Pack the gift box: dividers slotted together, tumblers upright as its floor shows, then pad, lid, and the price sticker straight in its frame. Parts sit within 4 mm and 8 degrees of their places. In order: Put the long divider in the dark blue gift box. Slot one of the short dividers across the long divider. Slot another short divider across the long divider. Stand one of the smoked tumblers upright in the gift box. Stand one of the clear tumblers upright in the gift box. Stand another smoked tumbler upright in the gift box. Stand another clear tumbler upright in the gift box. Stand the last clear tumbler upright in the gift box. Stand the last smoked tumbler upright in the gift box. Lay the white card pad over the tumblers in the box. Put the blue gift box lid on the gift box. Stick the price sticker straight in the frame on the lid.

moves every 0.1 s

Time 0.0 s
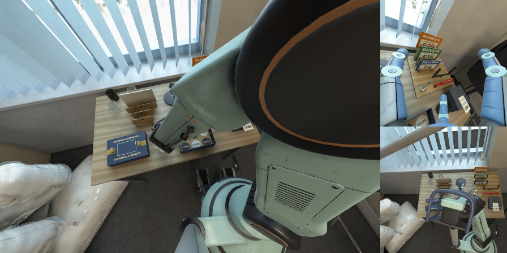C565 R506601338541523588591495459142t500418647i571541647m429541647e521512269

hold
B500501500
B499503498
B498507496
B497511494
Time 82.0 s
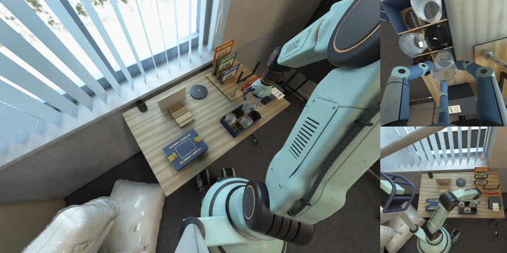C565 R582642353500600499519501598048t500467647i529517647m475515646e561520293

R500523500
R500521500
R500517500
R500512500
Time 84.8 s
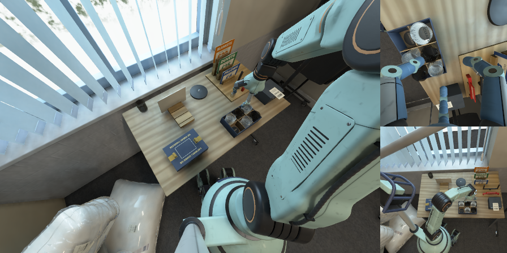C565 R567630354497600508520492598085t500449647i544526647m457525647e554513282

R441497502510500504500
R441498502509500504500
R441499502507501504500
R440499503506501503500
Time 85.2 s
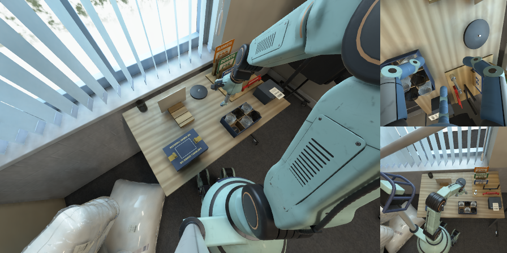C565 R538628355492597523522480595085t500449647i544526647m457525647e548510277

R439500503505501503500
R441500503504500502500
R441501503503500502500
R440501503
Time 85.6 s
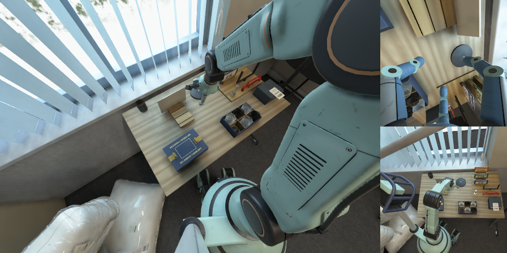C565 R511628357489595529524474594085t500449647i544526647m457525647e540511278

R440501503
R440501504499501500500
R441502504498501500500
R439502503497500499500
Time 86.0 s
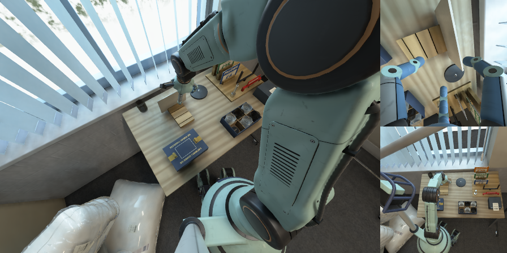C565 R488628358490595528525475594085t500449647i544526647m457525647e529516284

R440502503496500499500
R439503504494501499500
R440503504493501498500
R440503504492500497500
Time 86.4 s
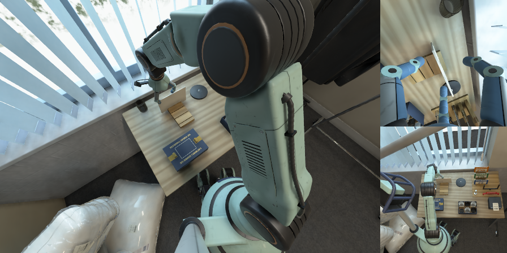C565 R459629359493598519525483595085t500449647i544526647m457525647e514527291

R439503504491500497500
R443505505491501497500
R451507505492501498500
R456510504493500498500
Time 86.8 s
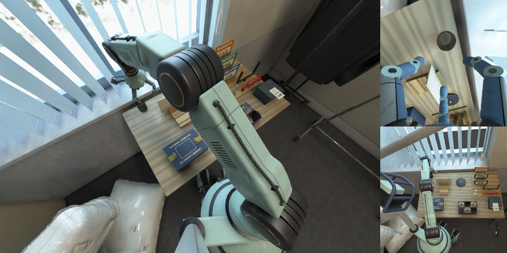C565 R434632361499600505525495597085t500449647i544526647m457525647e496550298

R468518503495500499500
R481525502498500500500
R491521502499500500500
R497513501
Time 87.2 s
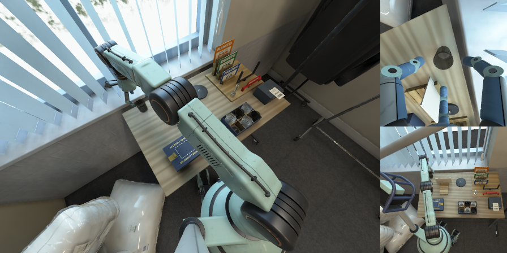C565 R424640361501600500525500597085t500449647i544526647m457525647e487571301

hold
R500501501
hold
hold
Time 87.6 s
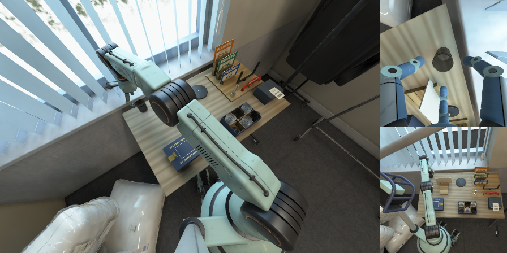C565 R424642361500600500525500597085t500449647i544526647m457525647e486572301

hold
hold
R500508499t500505500i496498500m504498500
R500516499
R500520499t500505500m504498500
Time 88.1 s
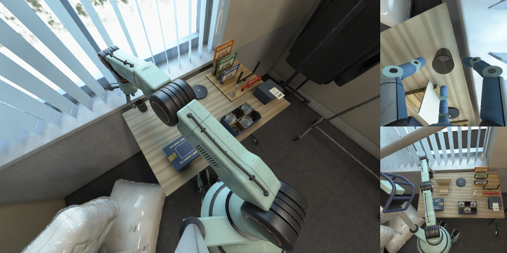C565 R424644361500600500525500597082t500451647i543525647m458524647e486573302

R500519499t500505500i496497500m504497500
R500515500t500505500i496497500m504497500
R500510500t500505500i496497500m504497500
R500505500t500506500i495497500m505498500
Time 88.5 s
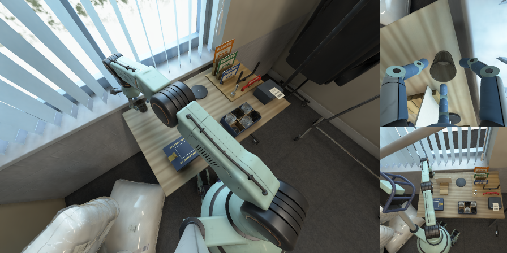C565 R424652361500600500525500597071t500457647i538522647m462521647e486575302

Rt500506500i495497500m505498500
Rt500506500i495497500m505498500
Rt500506500i495497500m505497500
Rt500506500i494497500m505497500
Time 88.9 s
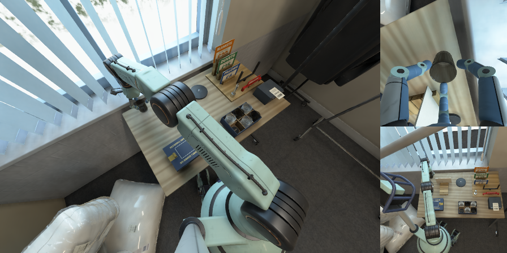C565 R424652361500600500525500597057t500465647i532518647m468519647e486575302

Rt500501500i494497500m504497500
Ri494497500m504497500
Rt500504499i496497499m504498499
Rt500512497i488493495m512494496
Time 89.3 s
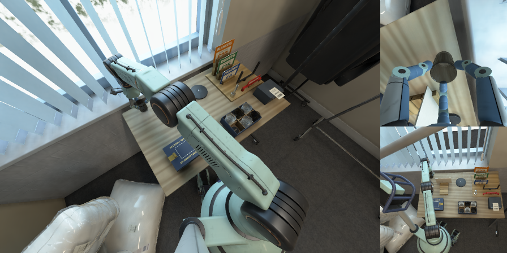C565 R424652361500600500525500597051t500466647i529516648m471516647e486575302

Rt500518494i480489491m519490492
Rt500519493i478488489m522488490
Ri478488490
R500498500t500517494
R501488499
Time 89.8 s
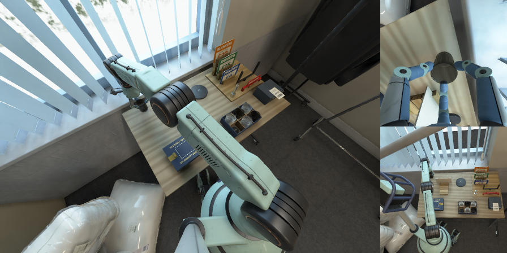C565 R424652361500600500525500597047t500469647i527516647m472516646e486575302

R503476497500501501500
R510468489500503500500
R518466480500506500500
R528472469500511500500
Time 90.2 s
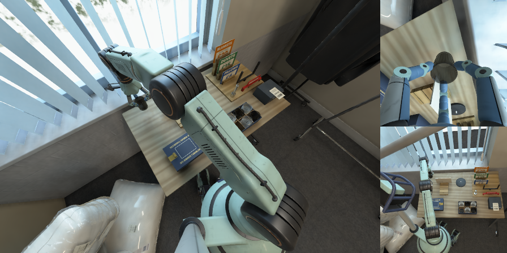C565 R428640356500600500530500595047t500469647i527516647m472516646e491558299

R537479460500514500500
R543484457500515499500
R546486460499515499500
R550489466499515499500
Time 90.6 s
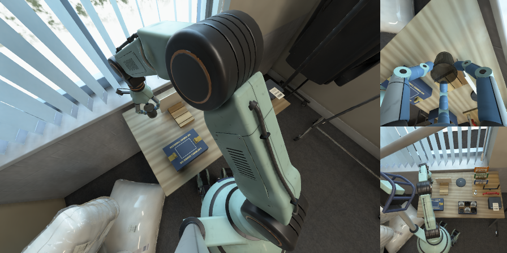C565 R449632337499600501553500585047t500469647i527516647m472516646e506531289

R554491471499515499500
R556493477499513499500
R559494482499512499500
R560496488499511499500
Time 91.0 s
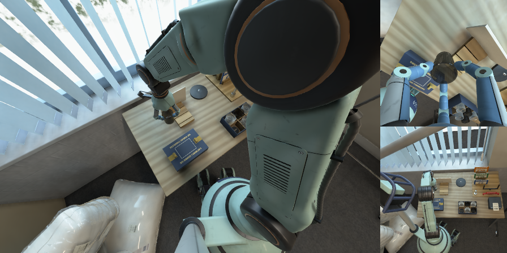C565 R474629328499600501568500573047t500469647i527516647m472516646e522516280

R561498492499511499500
R562499495499510499500
R561500497499509499500
R562500497500509499500
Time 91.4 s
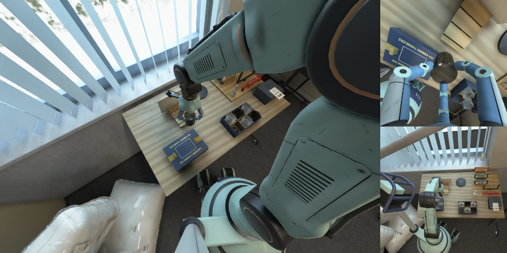C565 R501629325499600500579501562047t500469647i527516647m472516646e536509273

R562500497500510499500
R560500497500510499500
R562500498499509499500
R562500498499509499500i478489491
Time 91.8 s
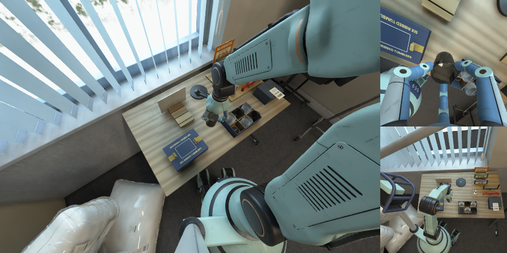C565 R528629324499600500587501550047t500469647i527516647m472516646e545506266

R561500498500509499500
R561500497500509499500
R559500498500509499500
R553502498500508499500
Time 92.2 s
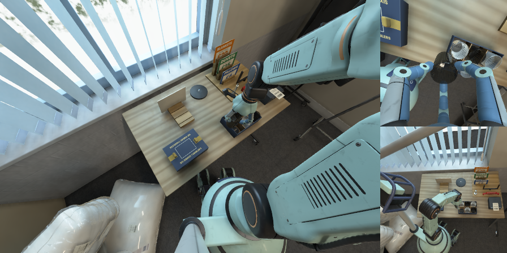C565 R554629323499600500593501537047t500470647i527517647m472516646e549504262

R543504499500507499500
R528506500
R513507501
R503505501m522489491
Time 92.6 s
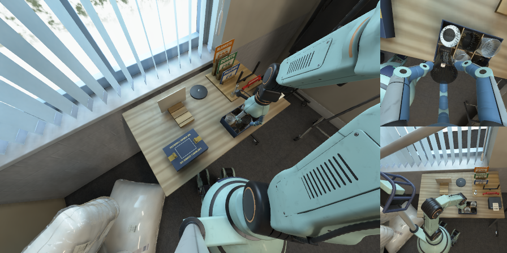C565 R564631322499600500594501533047t500470647i527517647m472516646e551505265

R500502501500501499500
hold
hold
hold
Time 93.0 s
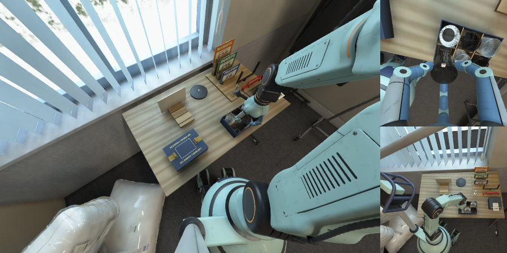C565 R564632322500600500595500532047t500470647i527517647m472516646e552505265

R500507500
R499515501
R499520501
R499522500
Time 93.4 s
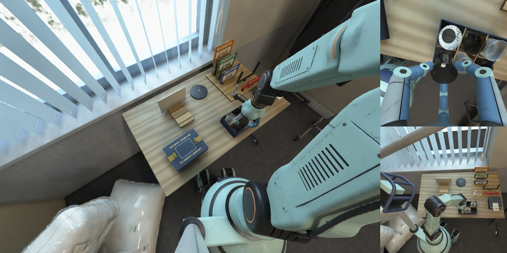C565 R564639323500600500595500532047t500470647i527517647m472516646e552507270

R500524499
R500524499
R500521500
R500517500
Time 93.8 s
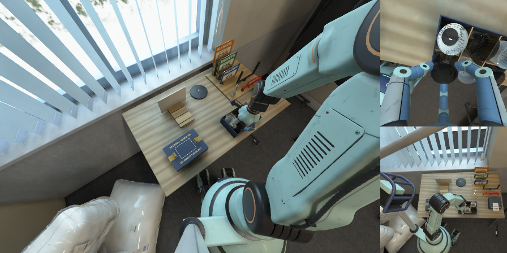C565 R564649323500600500595500532047t500470647i527517647m472516646e554511279

R500512500
R500508500i479490492m522489491
hold
hold
